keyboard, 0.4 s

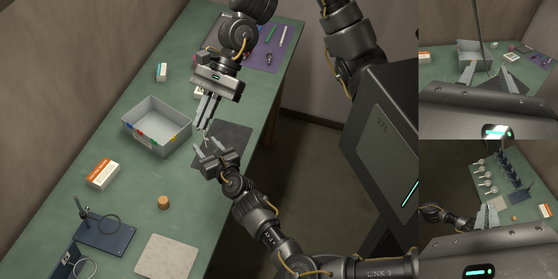R -20 716 646, -39 68 -62, -85 0 53, 5. L -15 1013 827, -45 17 87, 89 0 46, 50. Camera 1169, 0 77 64, 100 0 0

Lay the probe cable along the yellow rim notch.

R> x1 L> a2 w4 x6
